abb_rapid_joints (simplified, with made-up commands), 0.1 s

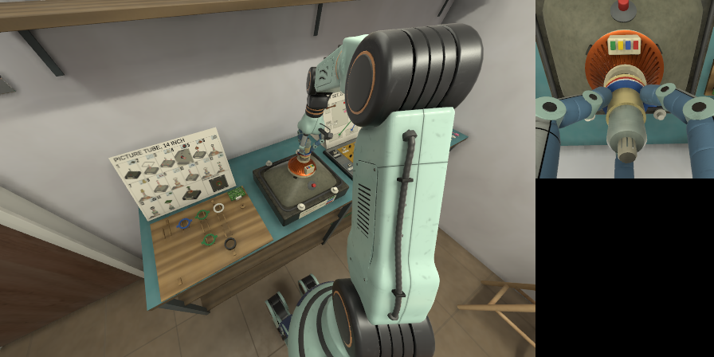R joints 26 21 89 5 63 -88, 456 -215 264, -1 2 -100, 50 87 1, 33, tips 0 -22 147, 22 12 148, -23 12 147. Torso joints 236. Base. Camera 42 175 739, 56 -29 -77, -46 -89 0
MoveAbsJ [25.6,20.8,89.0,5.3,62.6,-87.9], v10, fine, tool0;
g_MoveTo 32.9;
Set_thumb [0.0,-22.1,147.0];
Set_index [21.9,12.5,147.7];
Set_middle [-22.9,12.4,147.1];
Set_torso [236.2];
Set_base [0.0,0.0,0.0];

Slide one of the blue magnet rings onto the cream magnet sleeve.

MoveAbsJ [25.6,20.9,89.1,5.3,62.5,-88.0], v10, fine, tool0;
g_MoveTo 18.3;
Set_thumb [0.0,-24.7,145.4];
Set_index [19.4,11.5,144.7];
Set_middle [-20.4,11.9,145.1];
Set_base [-0.1,0.0,0.0];
